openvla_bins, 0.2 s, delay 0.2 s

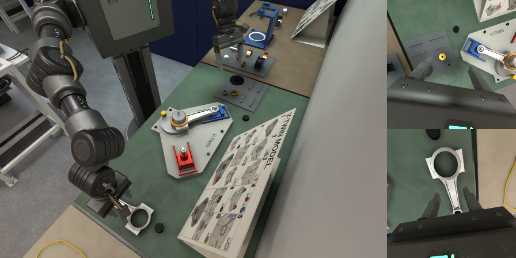R -223 230 632, 2 59 81, -50 70 -50, 55. L 151 -263 837, 21 82 53, -88 40 -26, 87. Base. Camera 705, -3 -59 -81

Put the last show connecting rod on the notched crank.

129 128 128 129 128 128 128 146 112 134 125 121 120 202 128 128 128
